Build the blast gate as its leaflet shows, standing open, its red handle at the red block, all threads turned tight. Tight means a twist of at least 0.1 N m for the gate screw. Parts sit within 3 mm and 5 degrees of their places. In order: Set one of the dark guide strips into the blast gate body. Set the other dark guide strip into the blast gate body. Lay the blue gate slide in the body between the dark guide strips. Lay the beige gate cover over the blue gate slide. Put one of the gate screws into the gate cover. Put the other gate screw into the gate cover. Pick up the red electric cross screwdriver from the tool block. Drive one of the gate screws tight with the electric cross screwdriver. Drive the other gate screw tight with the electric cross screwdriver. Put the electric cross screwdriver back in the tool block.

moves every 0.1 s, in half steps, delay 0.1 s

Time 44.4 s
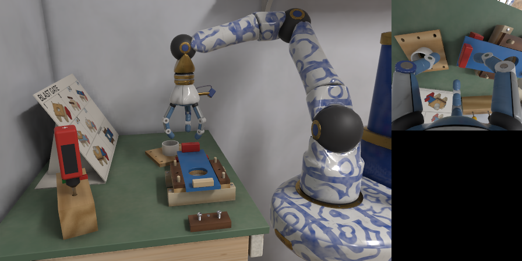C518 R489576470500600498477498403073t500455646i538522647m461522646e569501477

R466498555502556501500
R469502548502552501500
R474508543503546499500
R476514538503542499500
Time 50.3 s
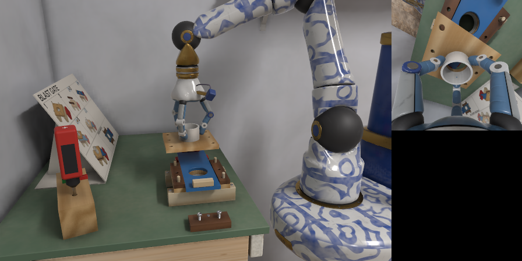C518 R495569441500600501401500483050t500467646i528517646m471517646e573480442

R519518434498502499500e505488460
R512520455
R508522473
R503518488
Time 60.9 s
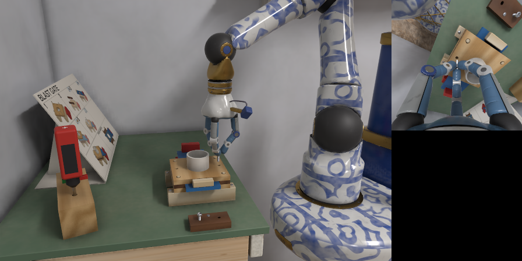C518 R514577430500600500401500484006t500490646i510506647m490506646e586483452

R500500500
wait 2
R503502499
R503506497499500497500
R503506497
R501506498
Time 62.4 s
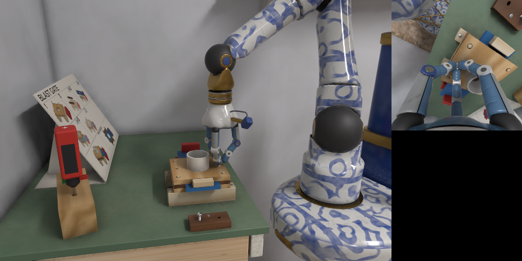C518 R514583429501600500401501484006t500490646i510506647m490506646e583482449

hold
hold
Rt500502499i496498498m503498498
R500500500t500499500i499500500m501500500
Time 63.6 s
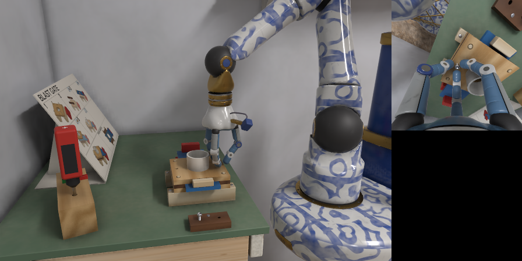C518 R514584429501600500401501484018t500483647i515509647m485509647e583482449

hold
hold
R501482498t500498500i501501500m498501500
R506466496e520506518
R517462488
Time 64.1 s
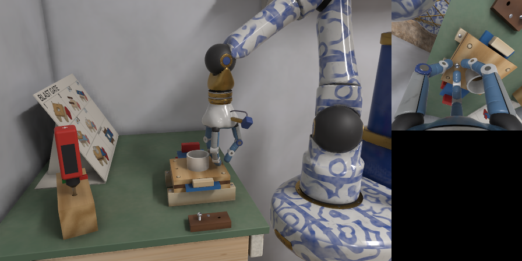C518 R515580429501600500401501484021t500481647i516509647m484509647e585483451

R525470479
R522476466500504500500
R510480458500508500500
R496486452500516500500
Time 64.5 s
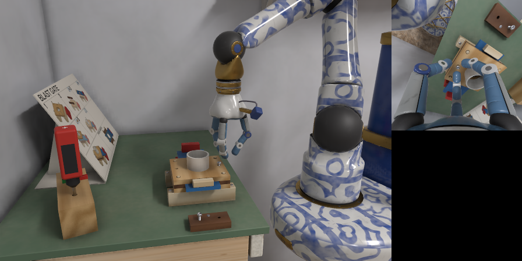C518 R519575422500600500401500487022t500481647i516510647m483510647e590483452

R483492446500524500500
R472500441498532499500
R464508435498536499500
R455518429498542499500
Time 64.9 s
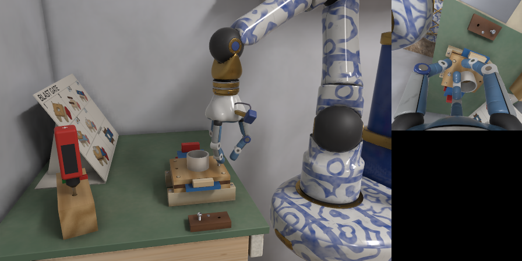C518 R514574410501600500400501509022t500481647i516510647m483510647e583478438

R453524426500544500500
R452528432500544500500
R459528441499538502500
R464530453499534502500
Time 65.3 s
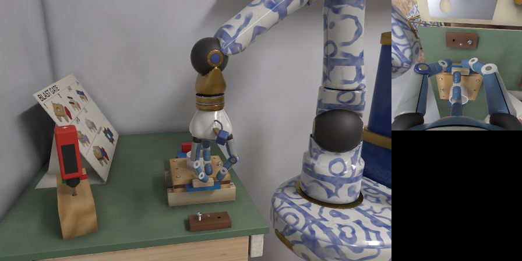C518 R505580395501600501408500538022t500481647i516510647m483510647e574477411

R473532463497528501500
R480534476497524501500
R489530486499518502500
R494522493499510502500
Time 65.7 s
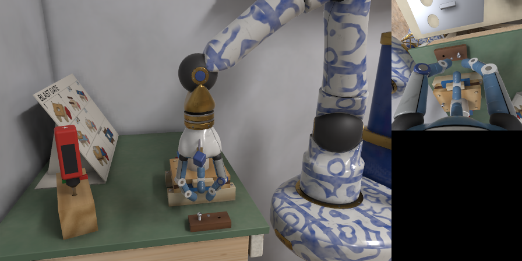C518 R500587389501600500416500554022t500481647i516510647m483510647e569480398

R499514497499504502500
R500506500
R500502500
hold
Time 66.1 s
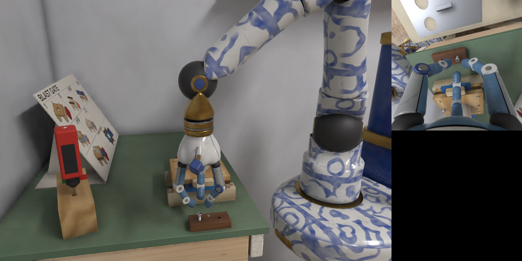C518 R500589388500600500417500555022t500481647i516510647m483510647e568481397

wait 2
R500516500
R499532502
R497534501
R500528500
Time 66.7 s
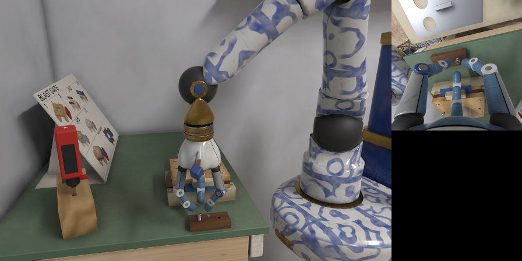C518 R500593389500600500417500555022t500481647i516510647m483510647e565482393

R500522500e491510481
R500516500
hold
hold
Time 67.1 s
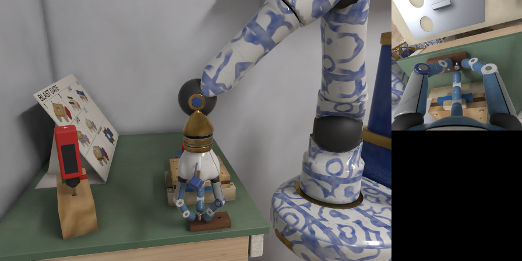C518 R500597389500600500417500555022t500481647i516510647m483510647e564484390

hold
hold
Rt500505500i495497500m504497500
hold
Rt500505500i495497500m504497500
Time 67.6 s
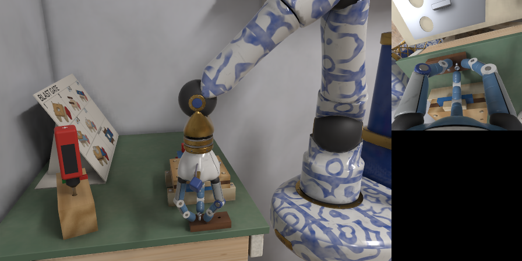C518 R500597389500600500417500555016t500484647i513508647m485508647e564484391

Rt500505500i495497500m505497500
Rt500505500i495497500m505497500
Rt500505500i495497500m505497500
Rt500502499i497498498m503499498
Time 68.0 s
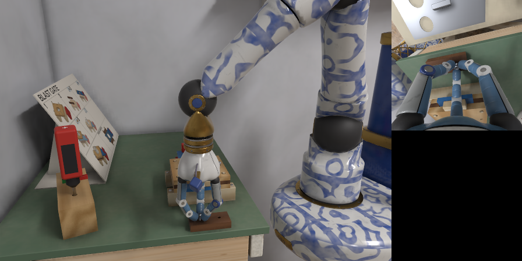C518 R500597389500600500417500555008t500489647i510506648m489506648e564484391

Rt500504497i493495495m507496495
Rt500506496i492495494m508495494
Rt500506497m507496496
Ri493497496
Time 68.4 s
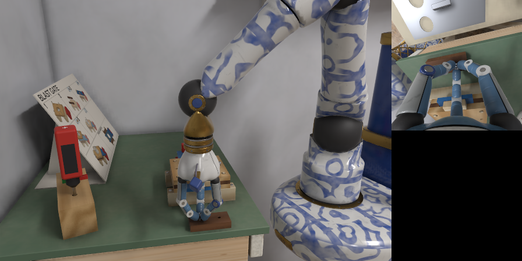C518 R500597389500600500417500555006t500489646i509505646m490506646e564484391

hold
hold
R500490500
R500480500
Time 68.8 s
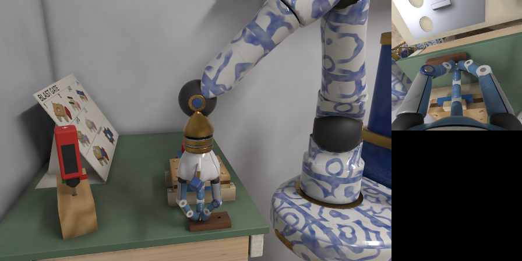C518 R500597389500600500417500555006t500489646i509505647m490506646e564483391

R501468503
R499460506
R495458511
R492458518
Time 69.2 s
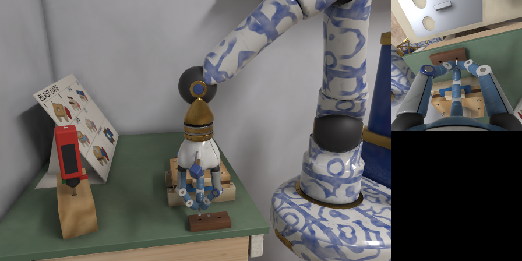C518 R499589390499600500417500555006t500489646i509505647m490506646e568481396

R490462526
R489464534
R484466541
R483470547
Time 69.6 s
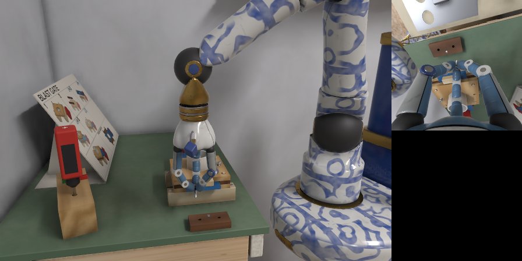C518 R497581397500600500417500555006t500489646i509505647m490506646e569479402

R480472554
R477472560500502500500
R475472565500512500500
R476476566501522498500
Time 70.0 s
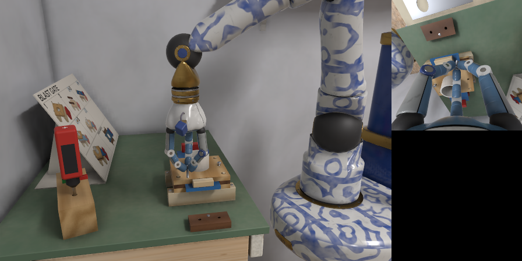C518 R492575409500600499419500558006t500489646i509505647m490506646e567479404

R478482563501526498500
R480490554502524501500
R483498547502522501500
R486506540502520501500
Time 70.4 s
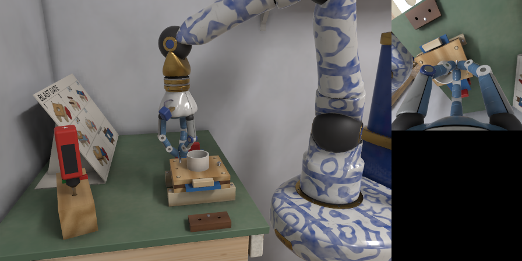C518 R488573421500600500430500571006t500489646i509505647m490506646e562481402

R489516528500516500500
R493520516500512500500
R497518507
R499512502
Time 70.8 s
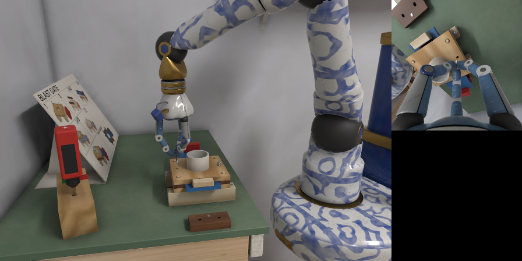C518 R486576425500600500437500577006t500489646i509505647m490506646e557483400

Ri493498496m507495496
R501502498
hold
R500500500500502500500
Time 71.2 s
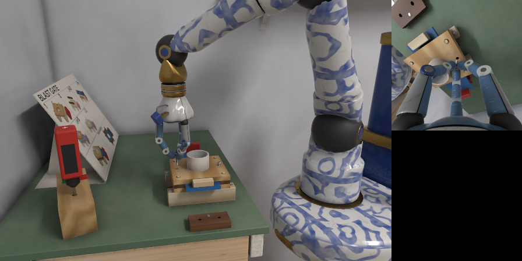C518 R486577425500600500437500577006t500489646i509506646m489505646e557483400

hold
hold
R498502499499500497500
R496504498497500497500i494496497m507497496
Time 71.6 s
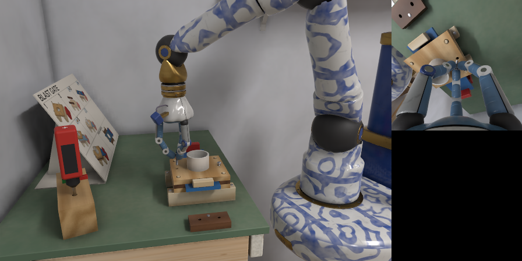C518 R486577425501600500437501578006t500489646i509506646m489505646e556483400

R496506498497500497500
R499506502
R500508500
R500512500
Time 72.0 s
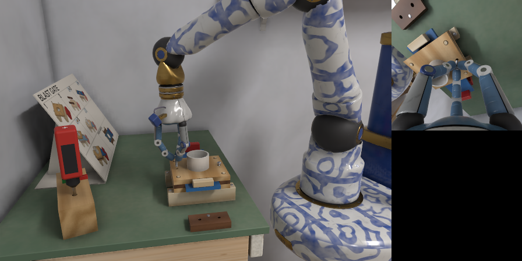C518 R485579425502600498437503578006t500489646i509506646m489506646e554484399

R502514501
R502516501
R500518500e490506489
R498518499
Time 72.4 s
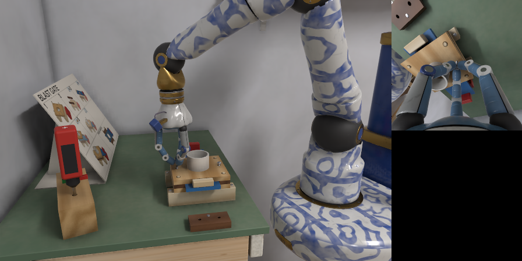C518 R485582425502600498437503578006t500489646i509506646m489506646e552485398

R500512500
hold
hold
hold
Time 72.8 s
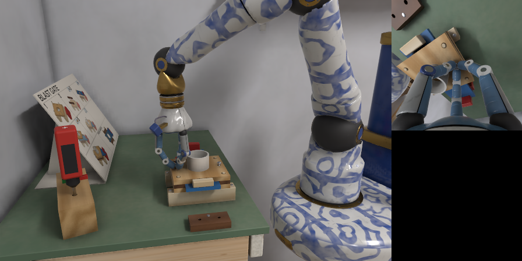C518 R485584425502600498437503578006t500489646i509506646m489506646e552486397

Rt500503499i497498499m504498499
Rt500501500i499500500m501500500
Rt500499500i501500500m499500500
Rt500498499i501501499m499500499
Rt500497499i502501499m498501499
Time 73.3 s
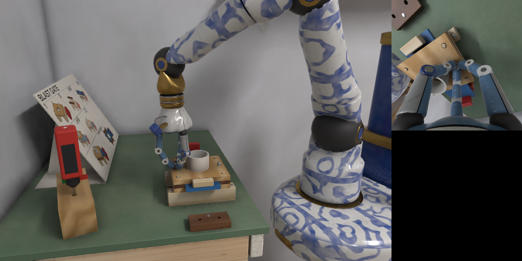C518 R485584425502600498437503578009t500488647i510506647m488507647e552486397

Rt500497500i503502500m497501500
Rt500496500i503502500m496502500
Ri503502500m498501500
Rm499501500
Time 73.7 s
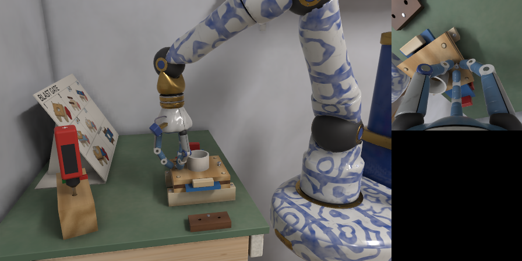C518 R485584425502600498437503578016t500484646i513508646m485508646e552486397

hold
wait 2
R498482499t500493500i506503500m495503500
R496460498t500488500i511506500m490506500
R487444494t500483500i515508500m486509500
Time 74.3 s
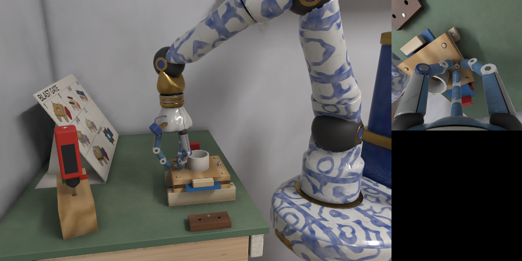C518 R485581425502600498437503578023t500480646i517510646m483510646e553485398

R475434488t500482500i516509500m484510500
R459426479499508502500t500485500i514508500m486508500
R449420472497520507500
R443418470494536513500
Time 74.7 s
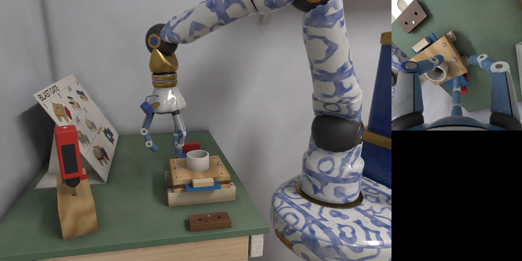C518 R479567421501600498441502580063t500460646i534520646m466520646e554485398

R443422472493544515500
R446432473496536514500
R448442474498524508500
R446450469498516505500
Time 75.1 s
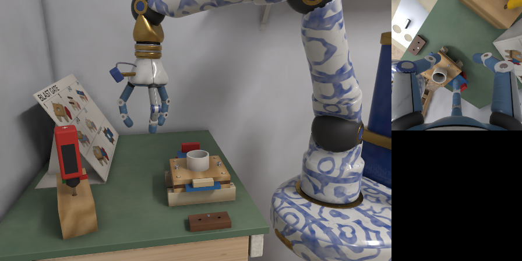C518 R467551415491599496463500593069t500457646i537521646m463521646e551486396

R438460463498514505500e455530479
R430468455499516506500
R421474451500518509500
R416480453498518508500
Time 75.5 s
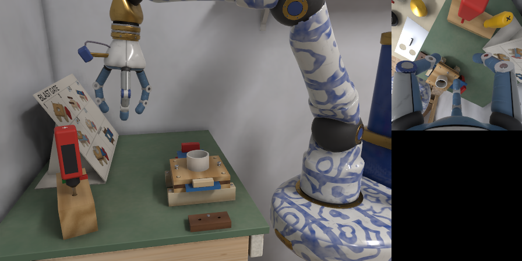C518 R454543406487599497473500596069t500457646i537521646m463521646e540494392

R412486457498514508500
R414492463499508506500
R424498470498504504500
R443508481497502503500
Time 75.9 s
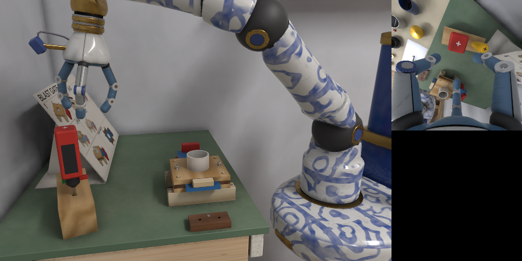C518 R438540396483599498481499598069t500457646i537521646m463521646e523507396

R461514489
R479512493498500504500
R492510498499500502500
R498506499
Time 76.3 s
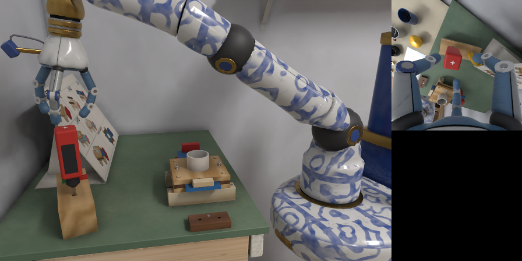C518 R431543394482598497482499598069t500457646i537521646m463521646e517513399

hold
hold
R500500500
hold
hold
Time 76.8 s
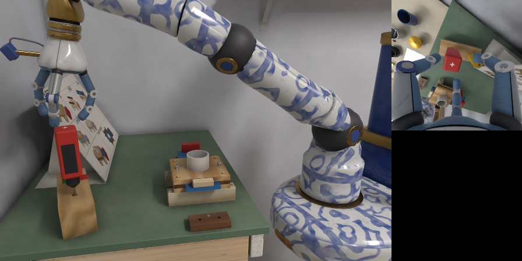C518 R431544394482598497482500598069t500457646i537521646m463521646e517512399

R503508497500498496500
R505516494502496490500
R503528493503494488500
R502540495501494489500
R502556496501498487500
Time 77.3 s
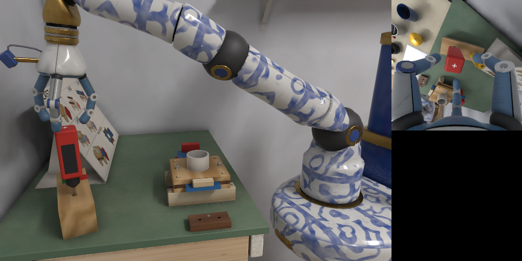C518 R431548393488599498479499598069t500457646i537521646m463521646e514517401

R501570498502500486500
R497576501501500489500
R502574501
R503562499501500498500
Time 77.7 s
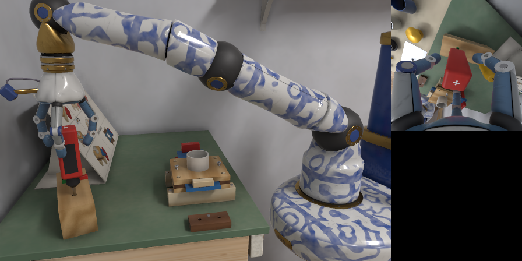C518 R432563393496600499478500598069t500457646i537521646m463521646e513520396

R503548499e508504468
R500532500
R501518498
R500508500
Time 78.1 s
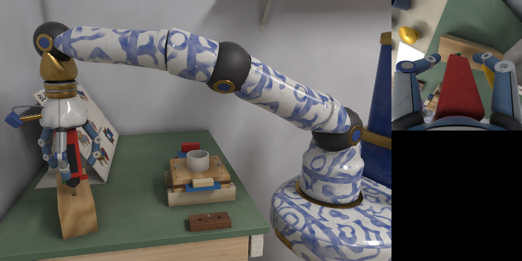C518 R432572393497600499479500598069t500457646i537521646m463521646e515521392

hold
hold
Rt500502500i498499500m502499500
Rt500508500i493496500m507496500
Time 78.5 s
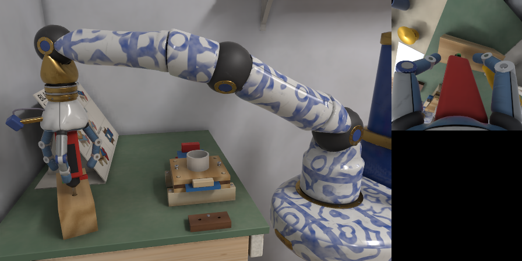C518 R432573393497600499478500598069t500457646i537521646m463521646e515521392

Rt500511500i490494500m510494500
Rt500511500i490494500m510494500
Rt500511500i490494500m510494500
Rt500501499i497498499m502499499
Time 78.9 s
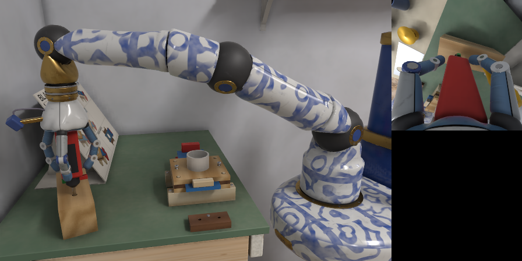C518 R432573393497600499478500598048t500469646i529517647m473516646e515521392

Rt500507497i486492494m511494495
Rt500518492i473485486m523487487
Rt500525488i466481480m530483481
Rt500523489m529484482
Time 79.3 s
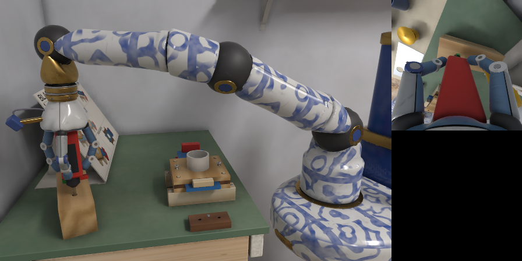C518 R432573393497600500478500598042t500472645i528515646m476513645e515521391

hold
hold
hold
hold
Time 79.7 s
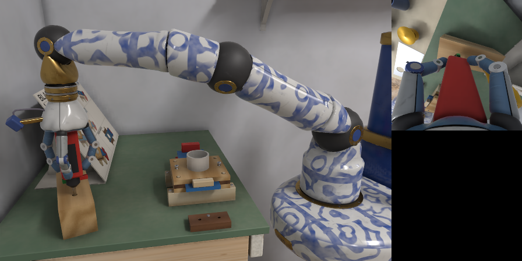C518 R432573393497600499478500598041t500473645i527516646m476513645e515521391

hold
hold
R500492500
R500480500
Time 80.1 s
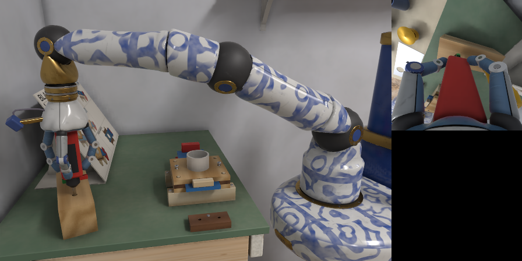C518 R432573393497600500478500598041t500473645i527516646m476513645e515521392

R500460500
R502444501
R504432502498500504500
R508428502
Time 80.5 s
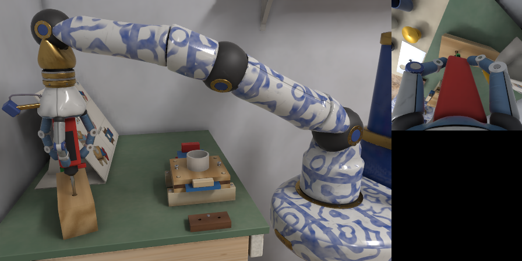C518 R432562392496600499478500598041t500473645i527516646m476513645e514520396

R516438503i467481480m529486483
R525454507501500498500
R547470508
R569482512501500498500
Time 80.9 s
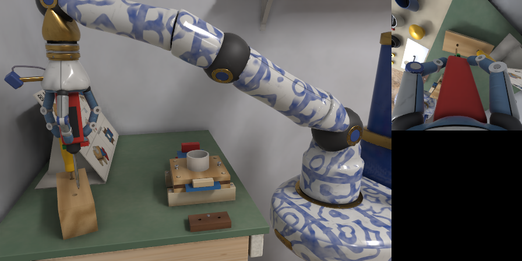C518 R437552394496600499478500598041t500473645i527516646m476513645e518513395

R592486516
R605488521502500496500e601424456
R611488522
R612488520502502496500
